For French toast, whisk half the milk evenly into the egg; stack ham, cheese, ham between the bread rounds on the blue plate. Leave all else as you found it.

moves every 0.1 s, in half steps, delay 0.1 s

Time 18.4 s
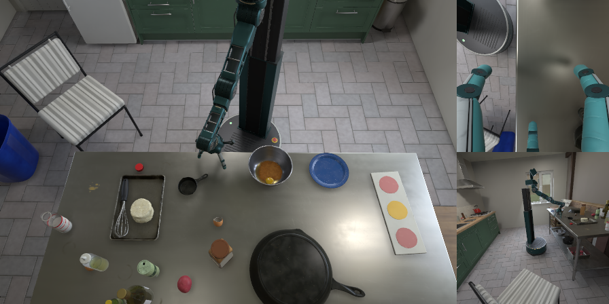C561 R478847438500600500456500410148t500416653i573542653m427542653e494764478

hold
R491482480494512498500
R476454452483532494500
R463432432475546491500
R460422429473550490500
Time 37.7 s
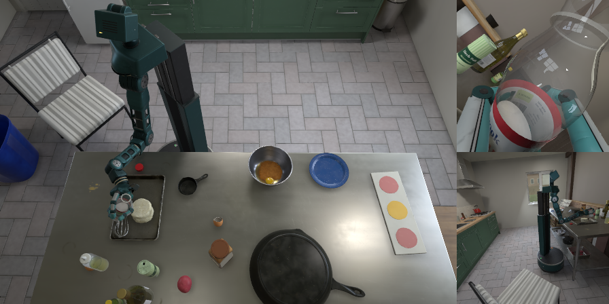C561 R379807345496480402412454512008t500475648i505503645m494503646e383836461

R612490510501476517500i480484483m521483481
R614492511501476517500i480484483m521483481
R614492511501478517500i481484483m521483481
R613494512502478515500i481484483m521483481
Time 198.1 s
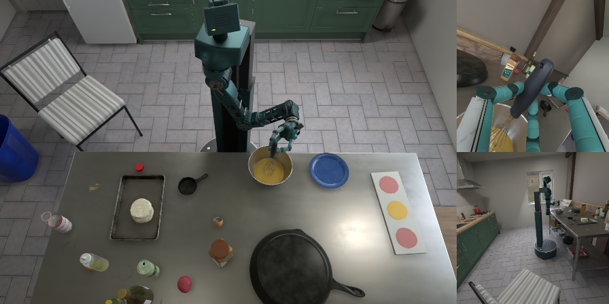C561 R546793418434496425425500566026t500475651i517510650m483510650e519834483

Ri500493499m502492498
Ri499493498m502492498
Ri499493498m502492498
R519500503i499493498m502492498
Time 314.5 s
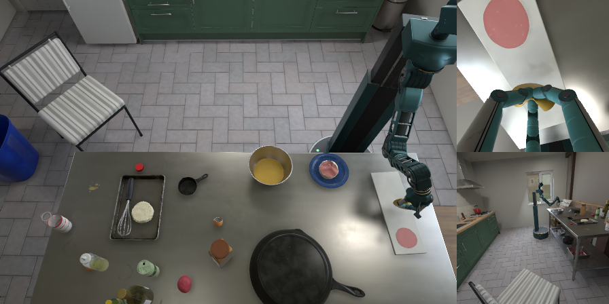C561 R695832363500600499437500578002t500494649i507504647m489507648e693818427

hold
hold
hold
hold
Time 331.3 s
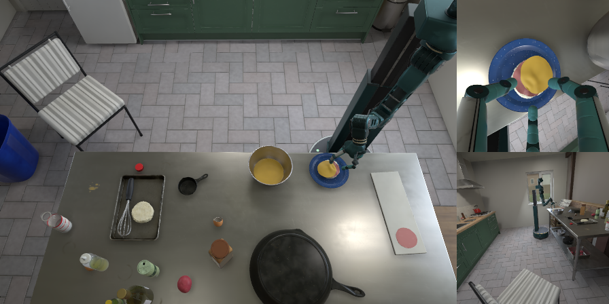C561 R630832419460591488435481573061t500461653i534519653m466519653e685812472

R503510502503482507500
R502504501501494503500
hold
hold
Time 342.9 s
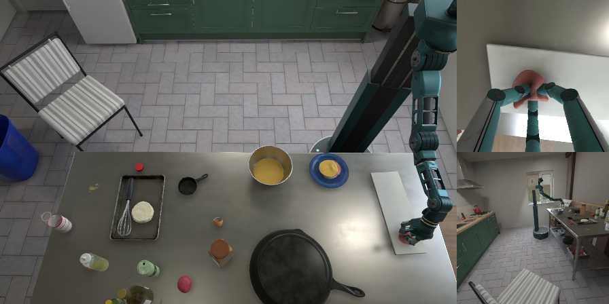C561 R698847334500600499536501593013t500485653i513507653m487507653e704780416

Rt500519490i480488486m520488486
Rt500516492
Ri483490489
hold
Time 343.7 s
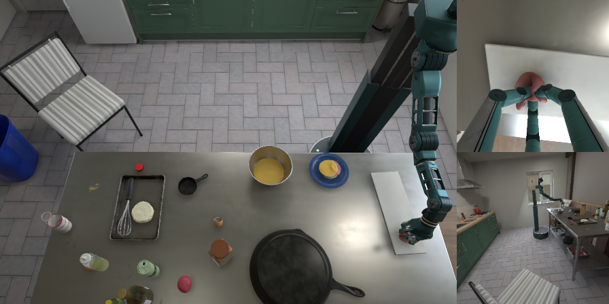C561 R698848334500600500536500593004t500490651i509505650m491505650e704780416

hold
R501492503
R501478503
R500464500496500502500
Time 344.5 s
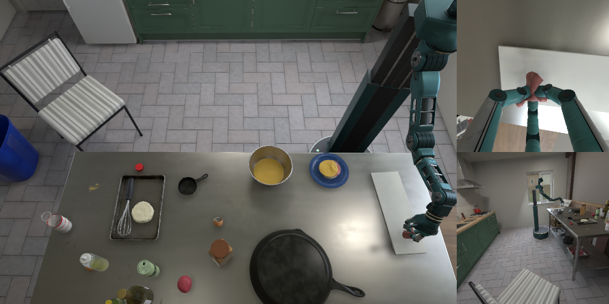C561 R698837334498600491539509592004t500490651i509505650m491505650e704786420

R484486511500528488500
R480504509506532483500
R479508508506534483500
R479510510506534483500
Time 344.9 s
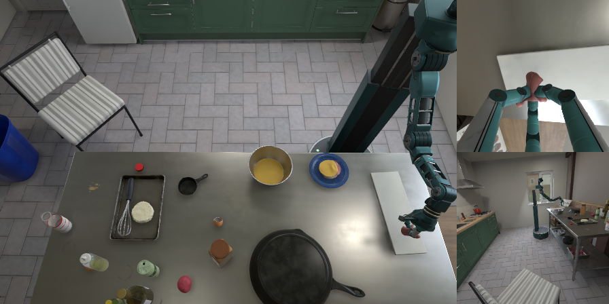C561 R695834336504599490557506582004t500490651i509505650m491505650e703788422

R479506510506534483500
R482504510505534484500
R483502508505536484500
R481504507504536486500
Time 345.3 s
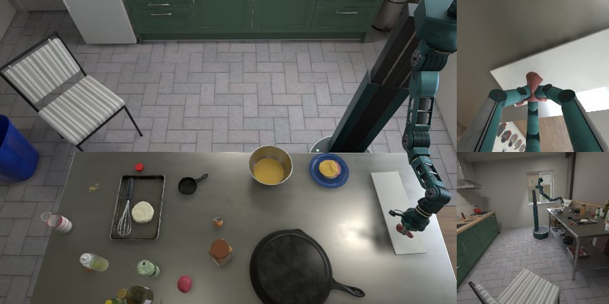C561 R691835338514599492575495566004t500490651i509505650m491505650e700786420

R481504504504536486500
R483504504504534486500
R483500504504536486500
R482500505503536488500
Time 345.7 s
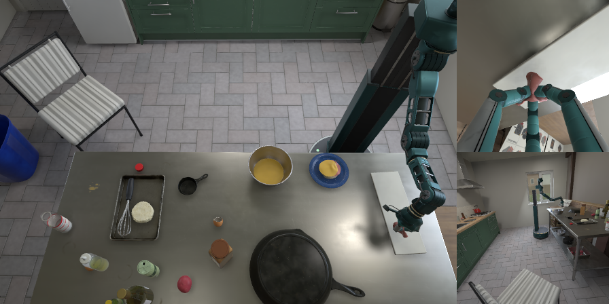C561 R687836339522597490588485544004t500490651i509505650m491505650e697784419

R483500504500536488500
R483502504500536488500
R483500501501536487500
R483500501502536489500
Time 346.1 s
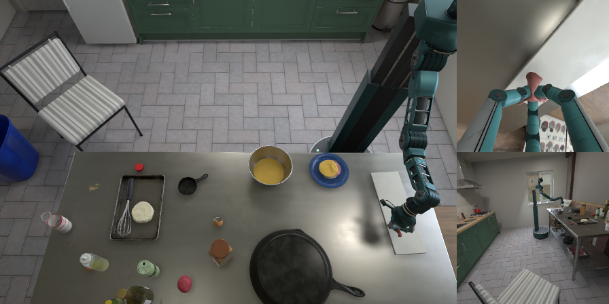C561 R684836340527595484595476520004t500490651i509505650m491505650e694783418

R483498501502536489500
R483500501501538491500
R482498498499538490500
R484500499499536490500
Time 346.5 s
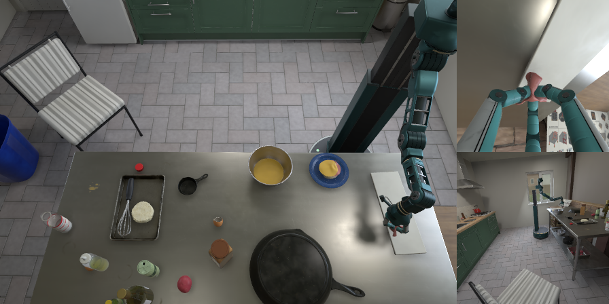C561 R681836340529593477595469494004t500490651i508505650m491505650e692781417

R481500500499536490500
R481500500500538493500
R481498500500538493500
R482498498498538492500
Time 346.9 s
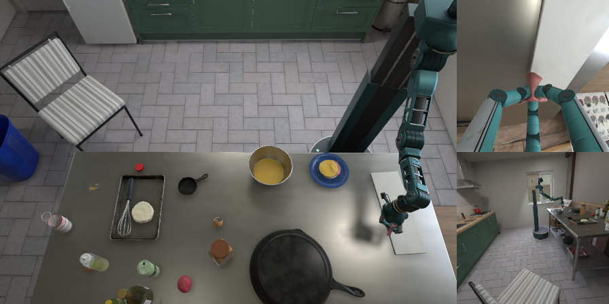C561 R677836339527591469588463470004t500490651i508505650m491505650e690780417

R482498498498538492500
R481500500500538493500
R481500500500536493500
R481500500500536493500
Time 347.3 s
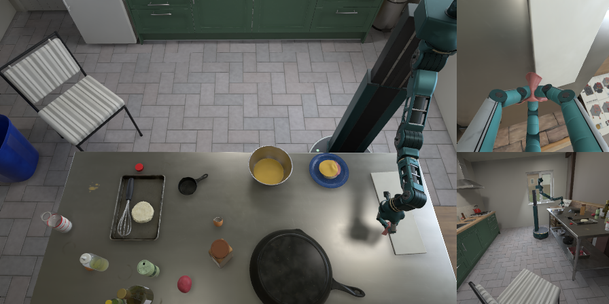C561 R673836339523589461574458448004t500490651i508505650m491505650e688779416

R481498500497538493500
R480498502497538493500
R482500503497538493500
R480500502499538494500
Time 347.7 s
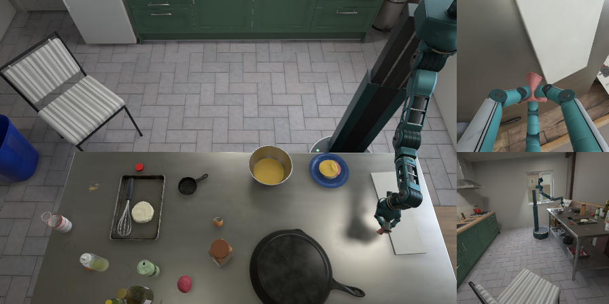C561 R669835339516588454556454431004t500490651i508505650m491505650e686779417

R482502503499538494500
R482500503499538494500
R482500503497538493500
R483500504497538493500
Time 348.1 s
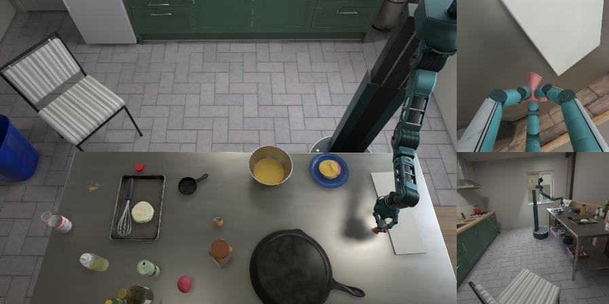C561 R665835339506587450533451419004t500490651i508505650m491505650e685779417

R482500505497538493500
R484500506497536493500
R484500506497536493500
R483502508497538493500
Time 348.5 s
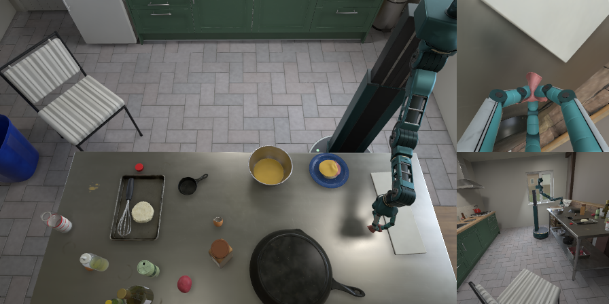C561 R661835340496585448508448415004t500490651i508505650m491505650e683780418

R483500508497538493500
R485502509497538493500
R485502509497538493500
R486502510497538493500
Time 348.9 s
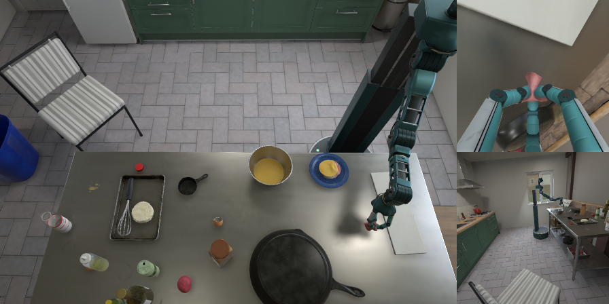C561 R657836342486585449483447417004t500490651i508505650m491505650e682781419

R485500512495536492500
R487500513495536492500
R486500515496536491500
R486502515496538491500
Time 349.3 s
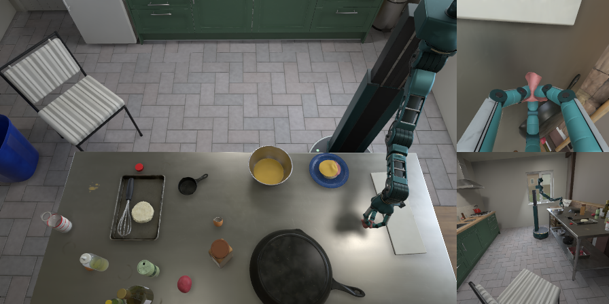C561 R654836344477584451459446426004t500490651i508505650m491505650e681783421

R486502515496538491500
R488502516496536491500
R487500518495536490500
R487500520495536490500
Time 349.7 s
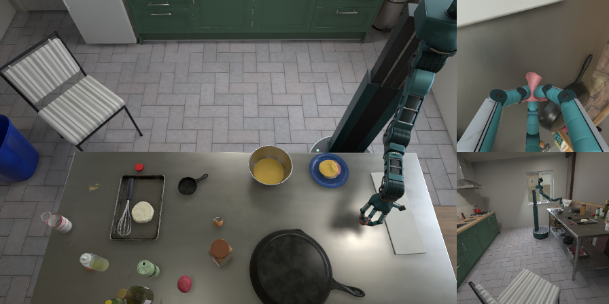C561 R651836348470585456437448442004t500490651i508505650m491505650e680785424

R487500520496534491500
R491500514497522493500
hold
hold
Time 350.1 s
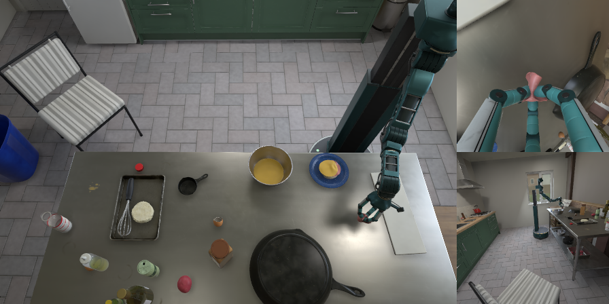C561 R649836351467586460424451457003t500490651i508505650m491505650e679788427

hold
hold
R495498508498514496500
R488498519498530492500
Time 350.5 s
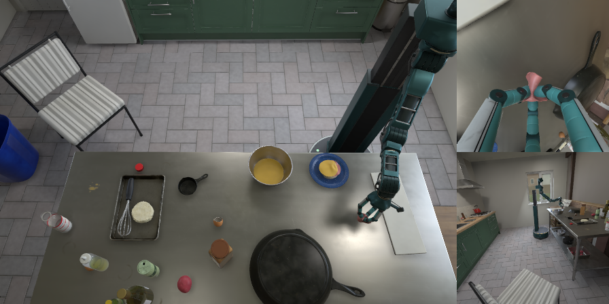C561 R649836351467586460424451457003t500490651i508505650m491505650e679788427

R484500525496538488500
R484500525496538488500
R485500528496536488500
R485498528496536488500
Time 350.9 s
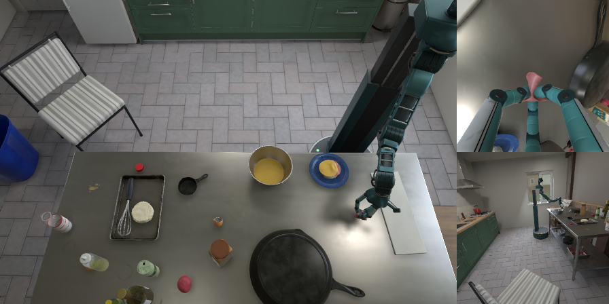C561 R646836356464587467412457480003t500490651i508505650m491505650e678791430

R483498530496536488500
R483496530496536488500
R482496531494536487500
R484496533495536485500
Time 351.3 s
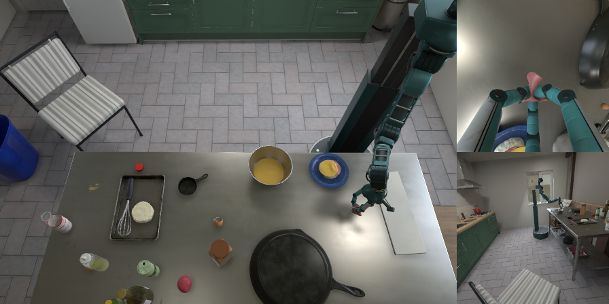C561 R642836363465590474407465505003t500490651i508505650m491505650e677794434

R483496534495536485500
R482496536497534486500
R482496536496534488500
R482494536496536488500
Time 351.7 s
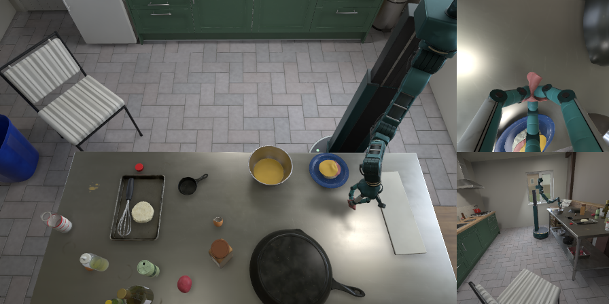C561 R639835370468592479408475529003t500490651i508505650m491505650e675797440

R483492539495536485500
R482492540495536485500
R482492543495536485500
R483492541495534485500
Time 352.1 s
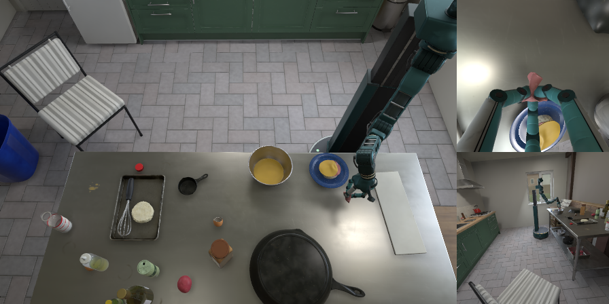C561 R635833378473595484417485553003t500490651i508505650m491505650e674800445

R482492543495534485500
R482490543497536486500
R484490544497536486500
R484488544495534485500
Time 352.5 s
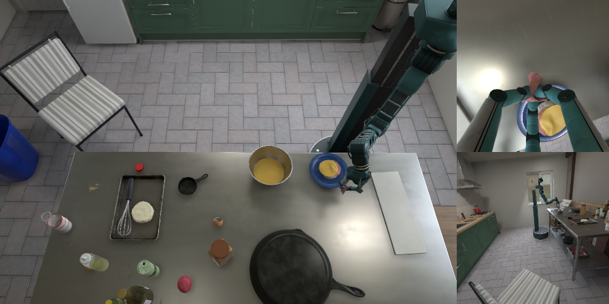C561 R632832387479597487432495573003t500490651i508505650m491505650e672802451

R483490546494534484500
R483488549495536485500
R486488548495536485500
R486488548495536485500
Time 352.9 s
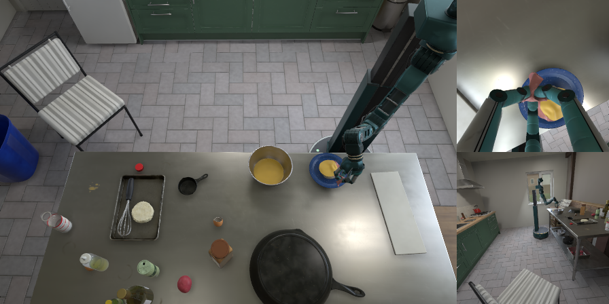C561 R629829397487598487452505587003t500490651i508505650m491505650e672804457

R486488548494536487500
R486486548494534487500
R488486549492534486500
R488486549494534484500
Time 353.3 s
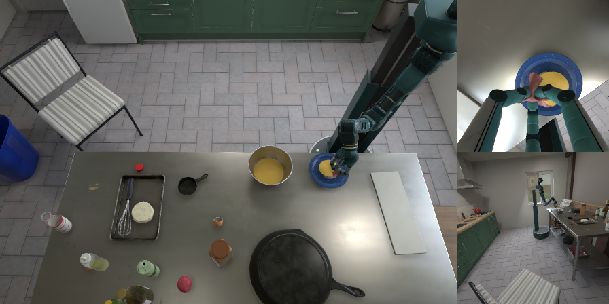C561 R626826407493599485476513596003t500490651i508505650m491505650e672807463

R490488546494532487500
R490488539495528490500
R495492527497520493500
R497496517499512494500
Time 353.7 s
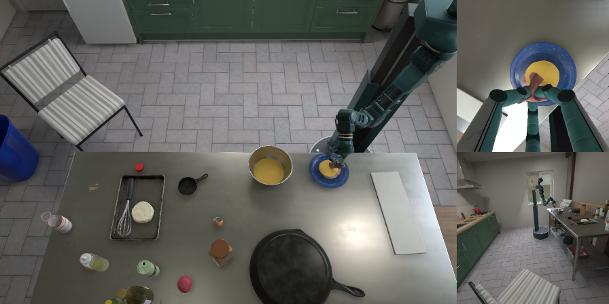C561 R624824416499598481498519598003t500490651i508505650m491505650e673808468

R497498508
hold
hold
hold
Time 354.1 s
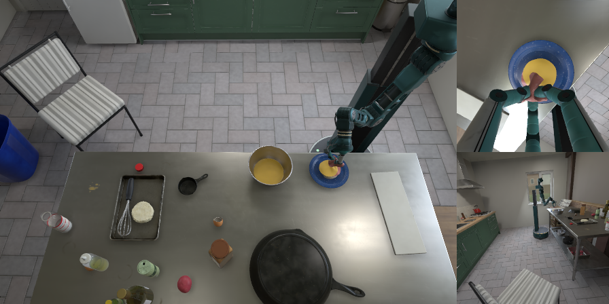C561 R624824417500598481502519598003t500490651i508505650m491505650e673808470

hold
R497532479497500501500
R496562462493500500500
R498564473497500501500
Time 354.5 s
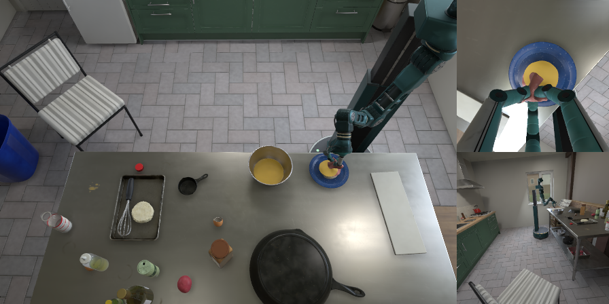C561 R623828414500598480502520598003t500490651i508505650m491505650e673808469

R499542497504500500500
R501528513512500500500
R501524517516500501500
R501524517523500501500
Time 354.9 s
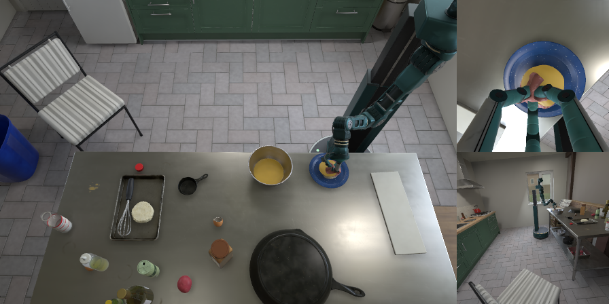C561 R623836414500599484502516599003t500490651i508505650m491505650e676810470

R500522514526502500500
R500520507526502500500
R501518503522500499500m518490488
R500510500514500500500
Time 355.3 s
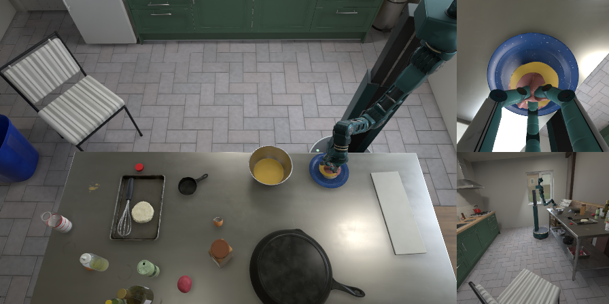C561 R623841417500600501503499600003t500490651i508505650m491505650e675809467

R500504500
hold
hold
hold
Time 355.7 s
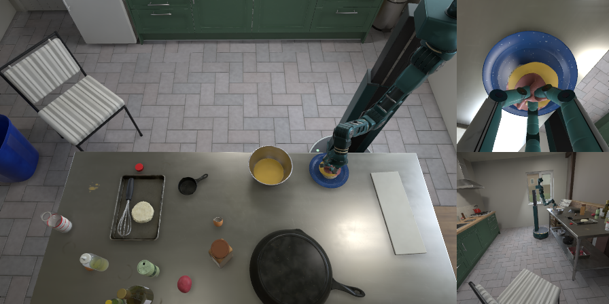C561 R623842417500600506503494600003t500490651i508505650m491505650e674808465

R501500503503500499500
R500498504t500509494i489494493m513493492
R500498507504500500500t500500499i499500499m502499498
R500498507507500500500t500494501i505503502m496502501
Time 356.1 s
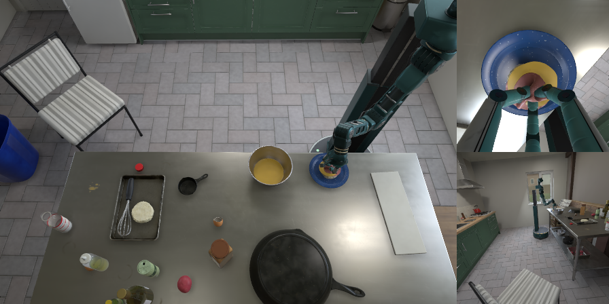C561 R623841418500600507503493600004t500490651i508505650m490506650e674808465

R500498507507500500500t500489502i510506503m491505502
R500498504507500500500t500492502i508505503m493504503
R501498506t500489500i509505501m492505501
R500498507506500499500t500494500i503502500m498501500
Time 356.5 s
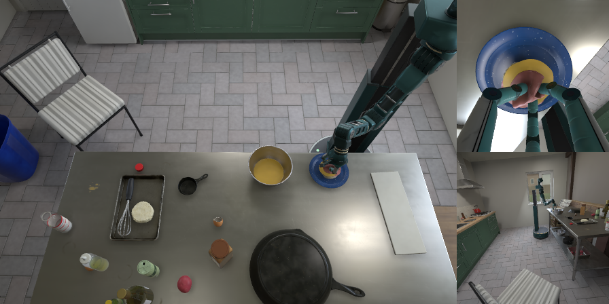C561 R623841419500599512503488599023t500480653i517510653m483510653e674807464

R499498509504500500500t500489500i505503500m494503500
R500498507t500493500i503502500m497502500
R500500507t500490500i506504500m493504500
R500500507t500494500i504502500m496502500
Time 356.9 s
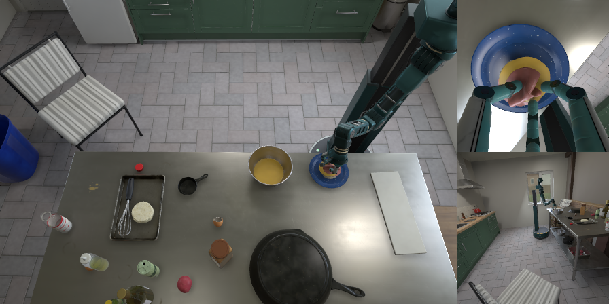C561 R623841421500599514503486599038t500469652i522513652m478513652e674807464

R500500507t500492500i506504500m494504500
R500500507
hold
Rt500499500
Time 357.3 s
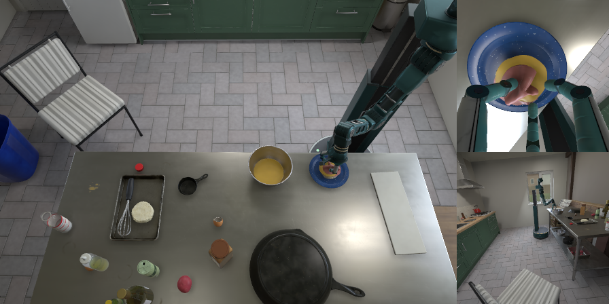C561 R623841422500599514503486599052t500461652i528516652m472516653e674808465

Rt500501500
Rt500502500
Rt500503500
Rt500503500
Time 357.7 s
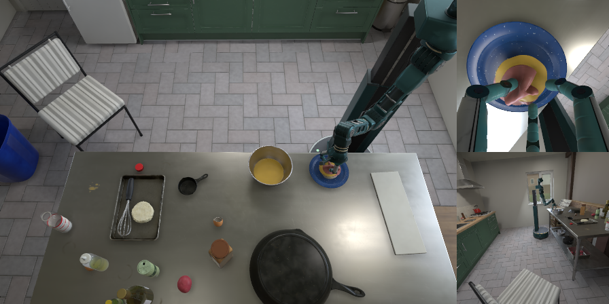C561 R623841422500599514503486599053t500463652i529517653m471517653e674808465

Rt500503500
R500500496
R500500488t500502501
R500500486
